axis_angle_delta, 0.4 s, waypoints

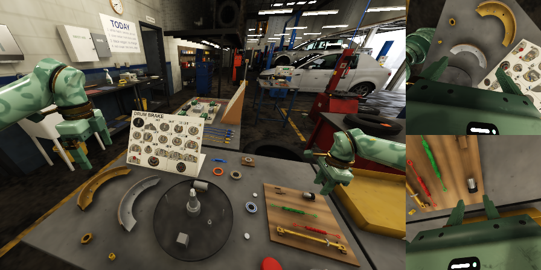R 612 -338 949, 0 -1 -100, 100 0 0, 43. L 399 421 1134, 1 0 -100, 94 35 1, 110. Base. Head 14 31. Camera 155 22 1394, 83 21 -51, 25 -97 0

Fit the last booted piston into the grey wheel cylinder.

right position: 0.1 0.5 -5.5; rotation: -0.95 0.29 0.07 0.8
left position: 0.0 0.0 0.0
base: 0.0 0.0 0.0
